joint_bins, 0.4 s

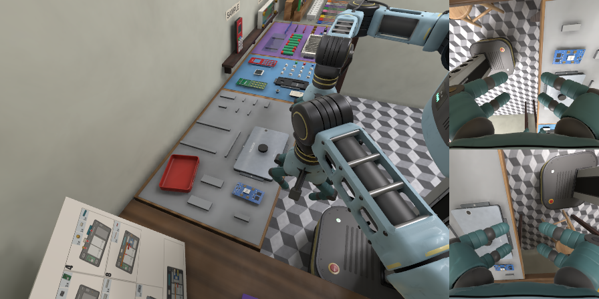R joints 89 26 -86 111 -90 90 92, 388 -17 100, 1 5 -100, -99 12 0, 38, tips 19 -27 111, 19 27 112, -19 27 112, -19 -27 111. L joints 86 74 -77 125 -80 93 45, 381 246 130, -2 -14 -99, 99 -12 0, 44, tips 19 30 114, 19 -30 114, -19 -30 114, -19 30 114. Torso joints 618. Base. Camera 403 583 586, 30 -62 -73, -92 -38 -5

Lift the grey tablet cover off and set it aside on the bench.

128 129 128 130 128 128 130 87 128 128 128 128 128 128 128 128 128 128 128 128 128 129 128 130 128 128 129 101 128 128 128 128 128 128 128 128 128 128 128 128 128 198 159 140
